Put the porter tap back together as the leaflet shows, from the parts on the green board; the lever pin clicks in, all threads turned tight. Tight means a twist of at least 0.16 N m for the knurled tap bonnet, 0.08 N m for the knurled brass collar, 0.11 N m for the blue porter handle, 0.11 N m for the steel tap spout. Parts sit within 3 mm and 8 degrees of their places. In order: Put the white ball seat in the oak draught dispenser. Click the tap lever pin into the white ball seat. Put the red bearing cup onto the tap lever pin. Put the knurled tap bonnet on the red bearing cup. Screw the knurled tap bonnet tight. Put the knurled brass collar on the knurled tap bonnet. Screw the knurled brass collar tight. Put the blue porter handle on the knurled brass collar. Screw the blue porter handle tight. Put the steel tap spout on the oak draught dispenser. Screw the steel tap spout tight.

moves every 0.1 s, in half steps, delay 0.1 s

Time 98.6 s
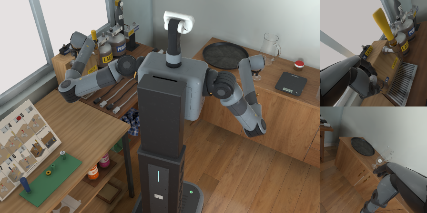C543 R628795625500600500533500594096t517487622i529606623m506607625r482607621e610784521 L379779655497600498539499408024t517474624i525434624m506434625r486457556e393747545

L499504497501602498500
L499504497500602500500
L499504497500602500500
L496504499501604498500
L496504499499604497500
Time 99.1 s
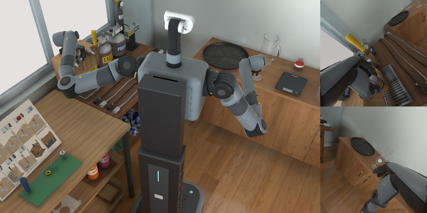C543 R628795624500600500533500594096t517487622i529606623m506607625r482607621e610784521 L379779654496600501448499415024t517475624i525435624m506434624r486457556e392744549

L497504501499602497500e490470590
L497504501500600500500
L497504501500588500500
L497504501498570499500e504472570
L497504501498540499500
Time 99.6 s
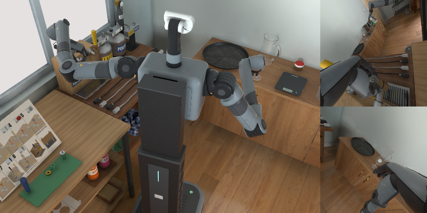C543 R628795625500600500533500594096t517487622i529606623m506607625r482607621e610784521 L378779654499600504401499486024t517475624i525435624m506434624r486457556e390738572

hold
hold
L497504501500502500500
hold
L497504501500500500500
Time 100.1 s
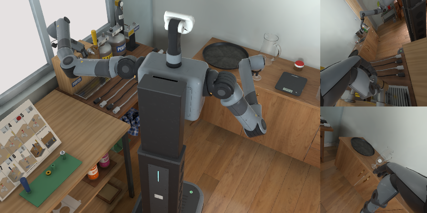C543 R628795624500600500533500594096t517487622i529606623m506607625r482607621e610784521 L378779654499600503400499498024t518475624i525435624m506434624r486457556e390736577

hold
hold
L499502502t500490498i500504499m500506498
L499500502t500501500i500501500m500501500
Li500499500m500499500
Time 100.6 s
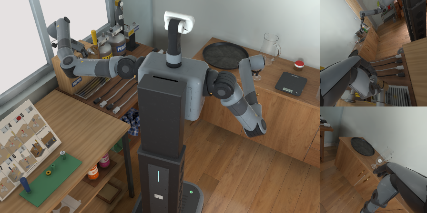C543 R628795625500600500533500594096t517487622i529606623m506607625r482607621e610784521 L378779654499600503400499498025t518475624i525434624m506434625r486457556e390736577

L497500501500496500500t500501500i500499500m500499500
L499500502500472500500t500501500i500498500m500498500
L502500501500444500500t500503500i500498500m500498500
L501500498498422499500t500505500i501494500m500494500r500501504e495518426
L501498498498408499500t499505500r500501505
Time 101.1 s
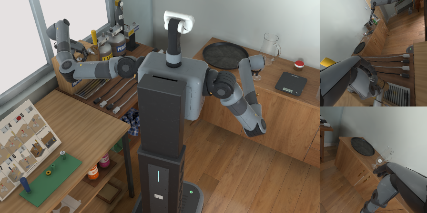C543 R628795625500600500533500594096t517487622i529606623m506607625r482607621e610784521 L378779655498600502405499469032t518479624i526431624m506431625r486457557e390738571

L502498501501400498500t499502500r500501505
L504498501501400498500t499499500i500499500r500501505
L501498503501400498500r500501505e514522426
L501500503500400500500e521540444
L501500503500400500500e521542459
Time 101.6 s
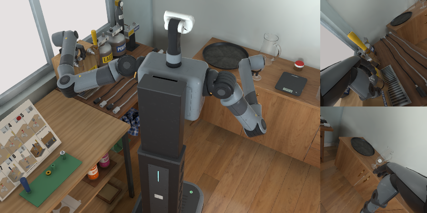C543 R628795625500600500533500594096t517487622i529606623m506607625r482607621e610784521 L378779654499600499478499402038t517481624i526426624m506426625r487460566e393745547

L501500503503400499500r500500501
L501500503502400501500
L501500503500398500500
L501500503500398500500
L499500502499402502500
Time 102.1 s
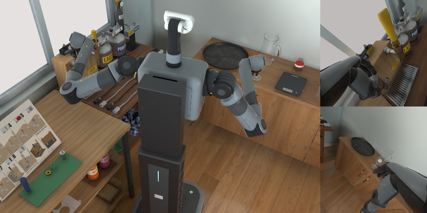C543 R628795625501600500533500594096t517487622i529606623m506607625r482607621e610784521 L378779655501600500560499420038t517480624i526426624m506426625r487460566e394749545

L499500502499414502500e489496558
L499500502499432502500e488482551
L500500500499462502500
L499498497497488501500
L499498497497498501500
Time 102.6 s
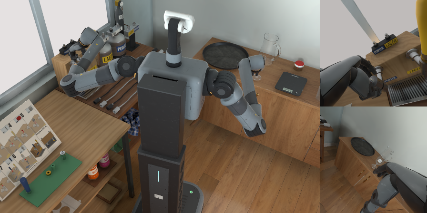C543 R628795625501600500533500594096t517487622i529606623m506607625r482607621e610784521 L378779655500600501595500468038t517480624i526426624m506426625r487460566e392748557

L500500500
hold
Lt500496500i500502500m500503500
Lt500494500i500504500m500505500
Lt500494500i500504500m500505500
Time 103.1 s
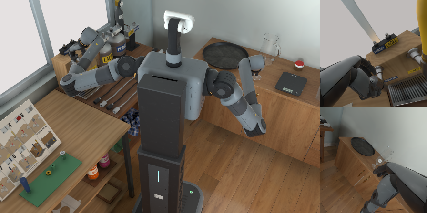C543 R628795625500600500533500594096t517487622i529606623m506607625r482607621e610784521 L378779655500600500595500468033t517478624i526428624m506429625r487460566e392748557

Lt500500499i500504500m500506500
Lt500501500i500504500m500506500
Li500504500m500501500
Li500504500
Li500505500
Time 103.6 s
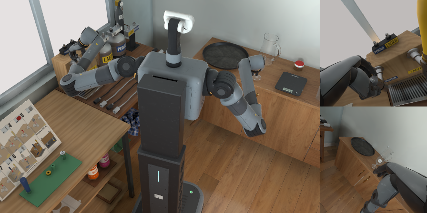C543 R627795625501600500533500594096t517487622i529606623m506607625r482607621e610784521 L378779655500600500595500468029t516479624i525433625m506433625r487460566e392748557

Lt501494499i500501500m500503499
Lt501488498i500504499m500506498r500500498
Lt502482496i499507498m500509497r500500497
Lt501485497
L500500500500504500500i499508498r500500497
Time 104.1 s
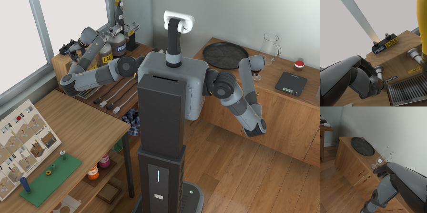C543 R628795625500600500533500594096t517487622i529606623m506607625r482607621e610784521 L378779655500600500595500468025t517476624i525434625m506434625r487459564e392748557

L500500500500528500500r500500497
L500502500501554498500r500500497
L500502500501578498500e508500443
L500502500500594500500t501484496m500508497r500500497
L500502500500600500500t501482495i499508497m500509497
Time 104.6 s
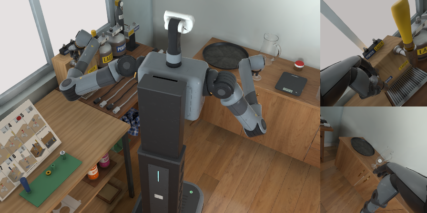C543 R628795625500600500533500594096t517487622i529606623m506607625r482607621e610784521 L378779655500600499570499428025t517476624i525435625m506434625r487459560e393748549

L500504500501600498500t502480494i499509497m500510496r500499498
L500504500501600498500t502479494r500499498
L500502500501600498500
L499502502501600498500m500510497r500499499
L499502502501600498500
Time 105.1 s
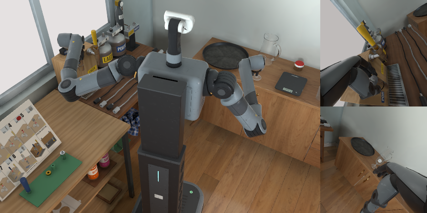C543 R628795624500600500533500594096t517487622i529606623m506607625r482607621e610784521 L378779655500600500482500402024t518476624i525435624m506435624r487458557e393746545

L499502502500602500500
L499504502498602499500
L499504502498602499500t499479494r500499500
L499502502498600499500
L499502504498586499500
